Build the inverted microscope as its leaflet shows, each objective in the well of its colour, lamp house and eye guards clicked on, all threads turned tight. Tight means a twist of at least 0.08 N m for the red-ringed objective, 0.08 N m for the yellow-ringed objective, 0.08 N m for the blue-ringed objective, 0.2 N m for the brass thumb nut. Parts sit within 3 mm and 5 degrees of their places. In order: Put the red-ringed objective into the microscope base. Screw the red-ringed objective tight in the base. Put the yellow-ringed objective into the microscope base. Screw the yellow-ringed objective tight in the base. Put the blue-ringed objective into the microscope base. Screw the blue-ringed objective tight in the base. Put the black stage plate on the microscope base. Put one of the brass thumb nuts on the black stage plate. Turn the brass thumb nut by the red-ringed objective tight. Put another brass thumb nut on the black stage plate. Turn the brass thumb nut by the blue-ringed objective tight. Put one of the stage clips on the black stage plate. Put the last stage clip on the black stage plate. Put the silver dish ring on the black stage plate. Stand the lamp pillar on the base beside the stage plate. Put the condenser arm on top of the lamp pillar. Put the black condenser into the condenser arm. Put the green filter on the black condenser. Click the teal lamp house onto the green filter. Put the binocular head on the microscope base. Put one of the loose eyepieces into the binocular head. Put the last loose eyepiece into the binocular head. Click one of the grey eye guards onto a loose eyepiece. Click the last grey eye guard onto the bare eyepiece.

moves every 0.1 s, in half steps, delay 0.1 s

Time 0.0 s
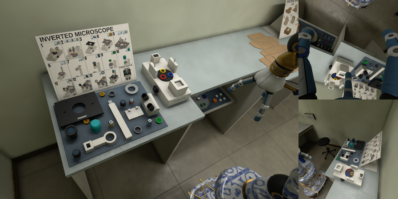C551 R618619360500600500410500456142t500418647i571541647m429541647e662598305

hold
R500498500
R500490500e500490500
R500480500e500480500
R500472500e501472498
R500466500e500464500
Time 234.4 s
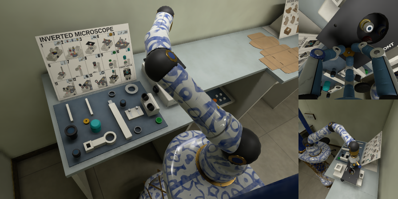C551 R532650434500600501569500428018t500484646i517506646m487511646e524583353

hold
R503496499499506502500
R503496499499512502500t501533476i456485464m534471465
R503496499500516500500
R503496499500518500500
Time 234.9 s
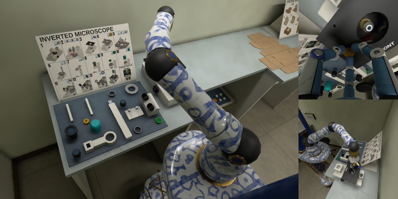C551 R532650434499600500567501425018t500484646i517506646m487512646e524583353

R503496499500514500500t501533476i456486463m533469464
hold
Rt501533476i454488463m531468465
hold
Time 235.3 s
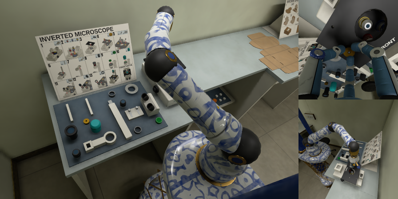C551 R532650434500600500561501421018t500484646i518505646m488512646e524583353

hold
Rt501518490i472492484m519481485
Rt500499500i500499500m501500500
Ri501500500m499500500
Rt500499500i500501500m498500500
Rt500499499i500502499m498500499
Rt500499499i501502500m498500499
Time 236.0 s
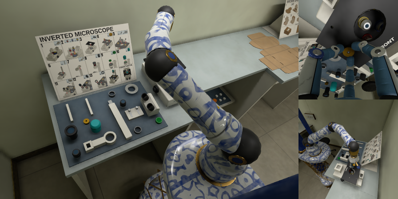C551 R533649434500600500560501420024t500480646i520505646m486514646e524583353

Rt500493500i505506500m492502500
Rt500492500i504506500m491501500
Ri503506500
Rt500498500m496499500
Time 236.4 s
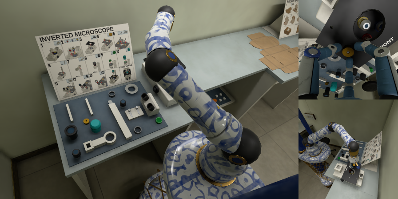C551 R533649434500600500560501420037t500473646i523511646m478515646e524583353

R500498500
hold
hold
R500498500
R498488495
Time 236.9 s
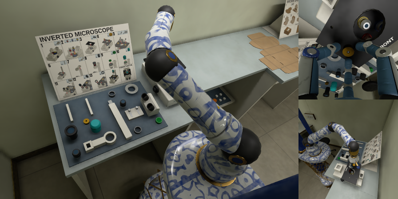C551 R533649434500600500560501420038t500473646i524513646m477514646e524583353

R494472486500496500500e494492484
R477472460500480500500
R456490425500460500500
R444506400500442500500
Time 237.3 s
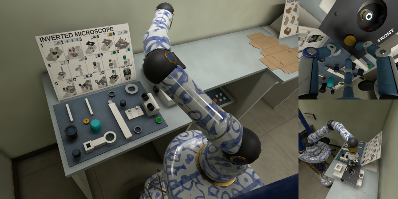C551 R527645425499600501572501430038t500473646i524513646m477514646e521579343

R440514394501430498500e477474396
R441516396499426497500e485478402
R441516401498424499500e496478411
R440516409498422499500e502478421
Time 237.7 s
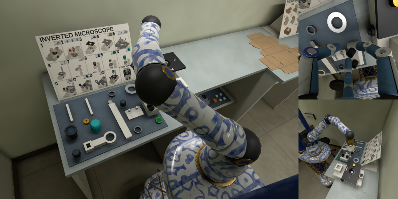C551 R514648402499600501598501479038t500473646i524513646m477514646e517573321

R436516416498422499500e508480433
R430516424498422499500e508486446
R424514432500422500500e505494458
R419514439500422500500e501498470
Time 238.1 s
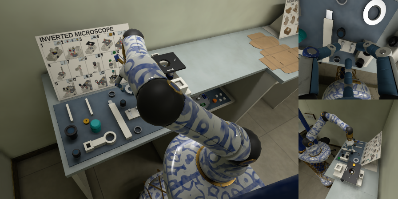C551 R498652385500600501592500539038t500473646i524513646m477514646e519570308

R412514444499422502500e500502482
R407514449497422501500e495510491
R404514449499422502500e491516496
R401520448499424502500e486522498
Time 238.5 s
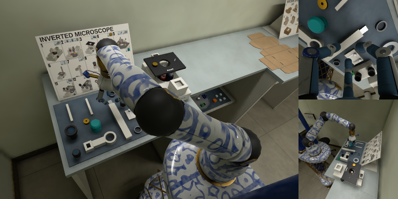C551 R477655373500600500553500585038t500473646i524513646m477514646e518572304

R398526444499426502500e480532504
R410542452499434502500
R438562468499446502500
R466566483499462502500
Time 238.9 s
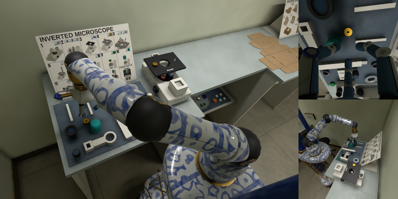C551 R458665363501600500505500600038t500473646i524513646m477514646e513581306

R487558494499480502500
R500538500499492502500
R501516503
hold
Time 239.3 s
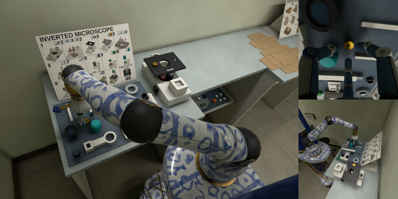C551 R457674362500600500495500600038t500473646i524513646m477514646e511585307

hold
R502498501
R502504501
R502514501502500501500
R500520500
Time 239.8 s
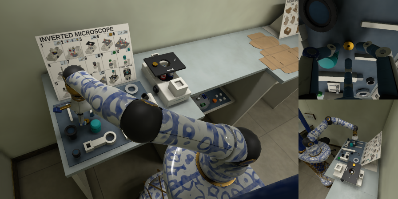C551 R457675362500600500495500600038t500473646i524513646m477514646e511585307

R500522500
R501520503
R502516501
R500512500
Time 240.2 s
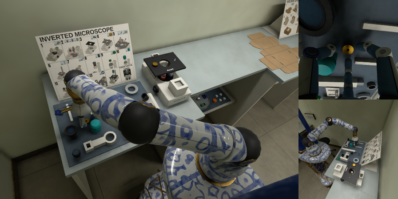C551 R457679362500600501495499600038t500473646i524513646m477514646e510587307

R500510500e495512496
R500508500
hold
hold
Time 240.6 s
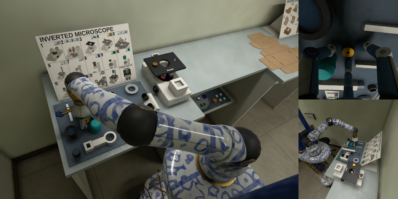C551 R457681362500600501495499600038t500473646i524513646m477514646e509589307

hold
Rt500504500i495498500m504498500
Rt500510500i491495500m508495500
Rt500511500i490495500m509494500
Rt500507500i494497500m507496500
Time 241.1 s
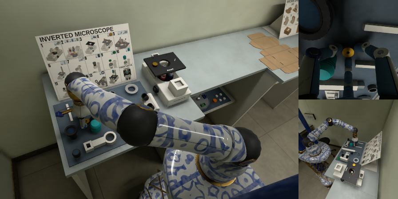C551 R457681362500600501495499600024t500481646i517510647m482510646e509589307

Rt500501498i496498497m503498498
Rt500505496i490494494m509495495
Rt500508495i488493492m511494493
Rt500510496i488493494m511494494
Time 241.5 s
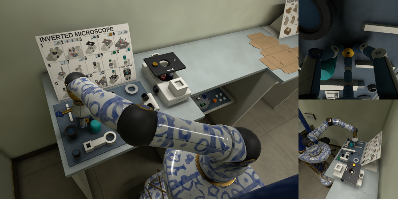C551 R457681362500600501495499600021t500481645i516509645m484509645e509589307

hold
Rt500509497
R500496500
R500492500m510494495
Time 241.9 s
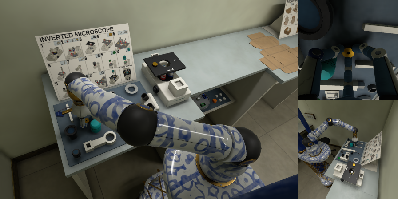C551 R457681362500600500495499600020t500482646i516509646m484509645e509589307

R502478501
R502456501500498500500
R505430503500486500500
R514404507500470500500
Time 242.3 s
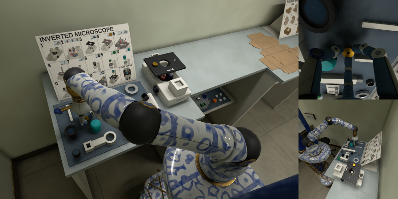C551 R457671362499600501490499600020t500482646i516509646m484509645e512583307

R540402519500458500500t500509496i487492494m511493495e533434500
R571424537500450500500t500511495i486491493m513492494
R594452550501444498500t500512494i484490491m515491492
R606472556501438498500t500513493i483490490m516491491
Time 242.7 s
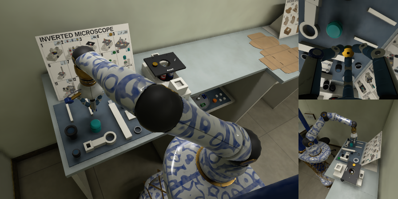C551 R471655370499600501455499589020t500482646i516508646m485509645e521567308

R610482557501434498500m515491491e547444532
R612484558501432498500t500513494e547450536
R611484560501430498500e551452542
R611484560501428498500e552456545
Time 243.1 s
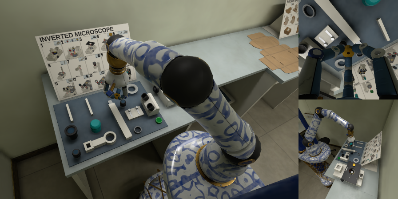C551 R496651382498600501416498555020t500482645i516508646m485509645e532555316

R608484561501426498500
R605484568501426498500
R599484576501426498500
R592484585501426498500e534494559
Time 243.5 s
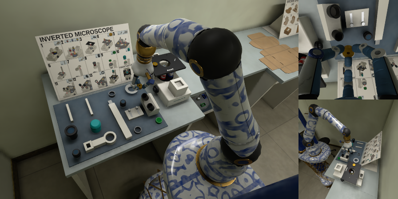C551 R516648395498600500400498508020t500482645i516508646m485509645e542549325

R585484592501428498500e526504561
R578484595503430499500e523510567
R575484598503432499500
R575484598503434499500
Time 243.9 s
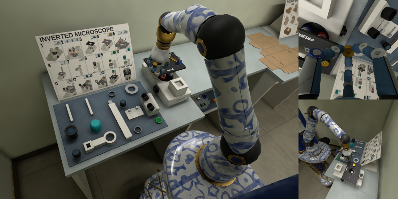C551 R537644418499600500414499449020t500482645i516508646m485509645e550550343

R575484598503440499500
R576484596502444501500
R571488592502450501500
R564492584502458501500e526540566
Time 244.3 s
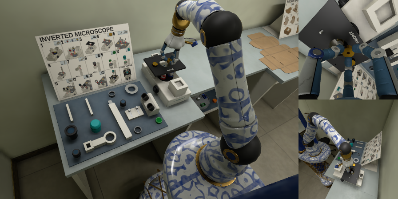C551 R552641436499600500440499420020t500482645i516508646m485509645e556554356

R547504563503472499500e518536551
R527520535503484499500e511524532
R513522515
Rt500511495i485492492m511491493
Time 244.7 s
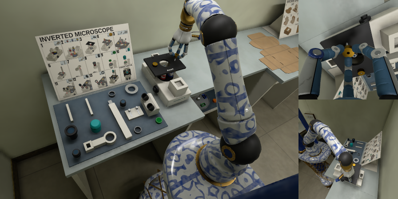C551 R561644448500600500456500410020t500482645i516508646m485509645e561563369

Rt500509496i488494494m508493495
hold
R500500500m510494495
Ri489493494
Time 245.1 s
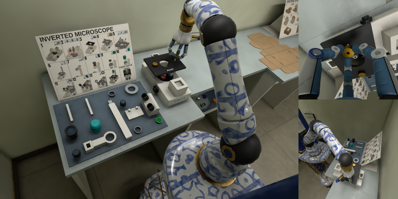C551 R561644448500600501456500410020t500482646i516509646m484509645e561562369

hold
R500502500
R497510501498500499500
R497514501
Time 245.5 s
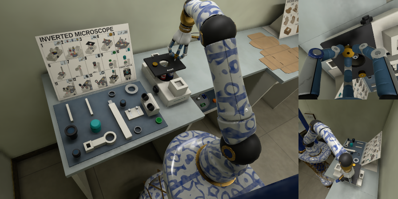C551 R561644448500600500456500410020t500482646i516509646m484509645e561563369

R499514502
R500514500
R501516498
R501514498500526500500
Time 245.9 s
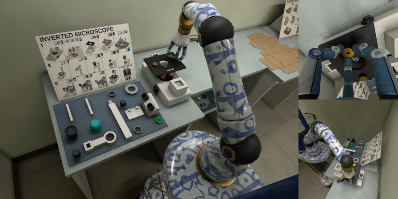C551 R561649449500600500456500410020t500482646i516509646m484509645e560564370

R500506500500574500500
R500502500500606500500i488492494m511492494e474512499
R500502500500616500500t500511495i486491492m513491493
R500502500500618500500t500512494i484490491m514490492
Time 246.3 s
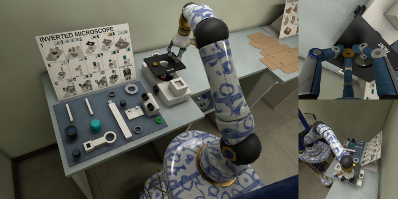C551 R561649449500600500408500460020t500482646i516508646m484509645e556566370

R500502500498618499500t500513493i483490490m515490491e474518499
R500502500498616499500t500513494
R500502500500616500500
R501502498500618500500e474520499
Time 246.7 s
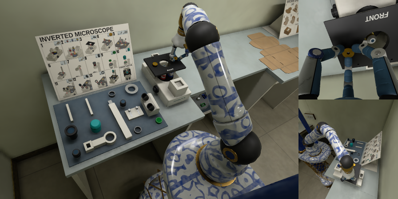C551 R561649449500600500411500546019t500482645i516508646m485509645e551569369

R501502498498618499500
R500500500498618499500
R501500498500616500500e478520500
R501502498500616500500
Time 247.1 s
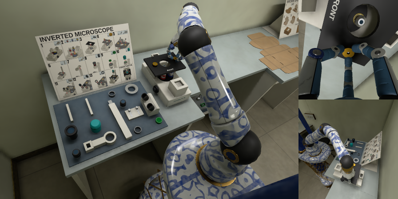C551 R561649449500600500471500596019t500482645i516508646m485509645e547573370

R501502498500616500500i482491490m513489492
R503502499500616500500e482522500
R500500500500618500500
R500500500500618500500
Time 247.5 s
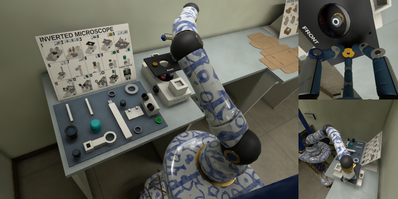C551 R561649449500600500565500576019t500482645i516508646m485509645e542578370

R501502498500616500500e483522503
R501502498498616499500
R501500498498616499500
R503500499500616500500e487522500
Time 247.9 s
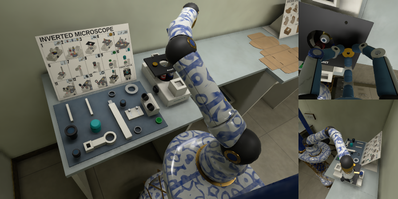C551 R561649448500600500600500508019t500482646i516508646m485509645e540582370

R503502499500616500500
R501500498500616500500
R501500498498616499500e490522502
R501502498498618499500
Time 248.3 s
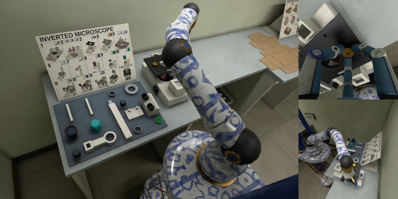C551 R561649448500600500560500420020t500482646i516507645m484508645e537587370

R501500498498618499500t501514493i483492491
R503500499500590500500e494516504
R503502499500542500500
R501500498
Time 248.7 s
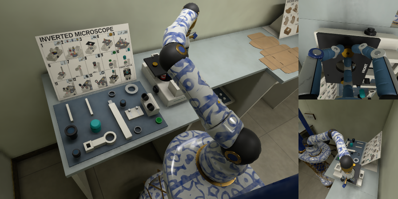C551 R561649448500600500500500400019t500482646i515508645m484508645e536590371

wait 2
Rt500507497i492495496m508495496
Rt500501500i499500500m501500500
Rt500499500i501500500m499500500
Rt500499500i501501500m499501500
Rt500498500i502501500m498501500
Rt500498500i502502500m498501500
Rt500498500m498501500
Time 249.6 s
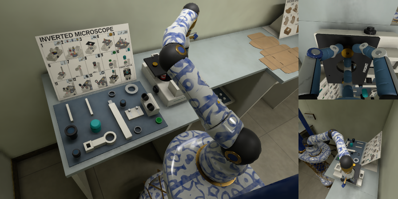C551 R561649448500600500500500400026t500478646i517509646m481509646e536590371

R500500500
Rt500499500i502502500m499502500
Rt500498500i503502501
R500498500501474498500m499502501
R499494502501426498500
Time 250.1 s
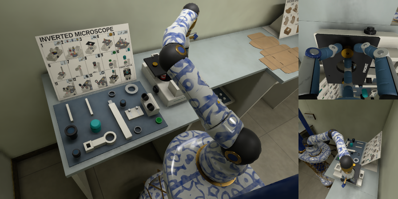C551 R561649448500600500503500400031t500476646i520512646m480511646e536590371

R499490502500394500500m499501501e509482500
R500492500500386500500e507484499
R498496499500386500500e508482497
R498498499500386500500
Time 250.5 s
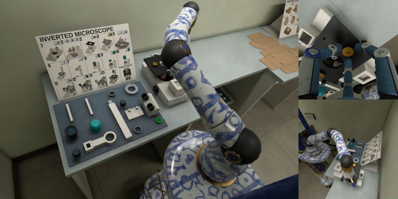C551 R561648448500600500580500440033t500475646i521512647m479512647e538585370

R500498500500386500500e508482497
R502500501500384500500
R500500500500384500500
R500498500500386500500e512482499
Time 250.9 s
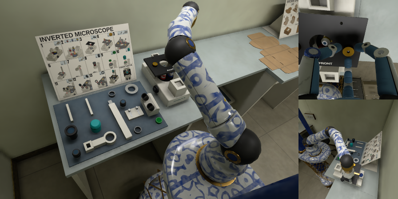C551 R561648449501600500599499513033t500475646i521512647m479512647e539582370

R502498501500386500500
R500500500500384500500
R500500500500384500500e513482500
R501500498500386500500
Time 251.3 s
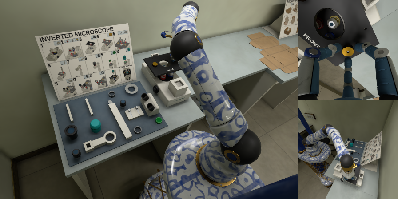C551 R561648449501600500542499591033t500475646i521512647m479512647e543577369

R500500500500386500500
R500498500500386500500e517484502
R500498500500386500500
R500500500498384499500
